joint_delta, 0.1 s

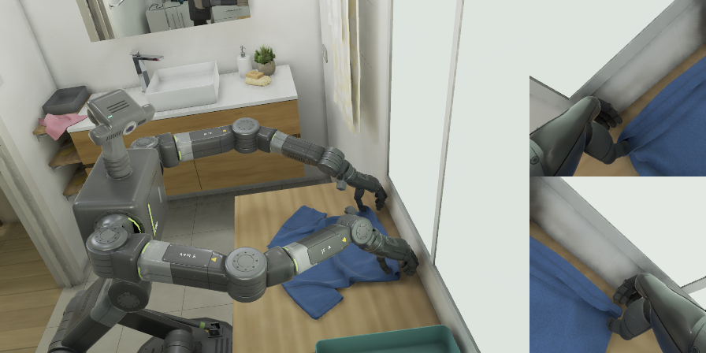R joints 87 17 -85 47 60 -49 34, 749 -134 30, 8 1 -100, 99 10 8, 33, tips 15 23 124, 21 71 125, 4 71 125, -13 72 122, -27 73 109. L joints 93 18 -100 51 67 -44 42, 744 143 31, 9 0 -100, -99 7 -9, 33, tips 15 -23 124, 21 -71 125, 4 -71 125, -12 -72 122, -27 -74 110. Torso joints 219. Base. Camera 483 -994 961, -5 83 -55, 99 -3 -14

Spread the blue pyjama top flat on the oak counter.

R509508505515505488494503t500498500i500501500m500502500r500502500l500501500 L510508506513505489492503t500502500i500499500m500499500r500499500l500499500 B500500500
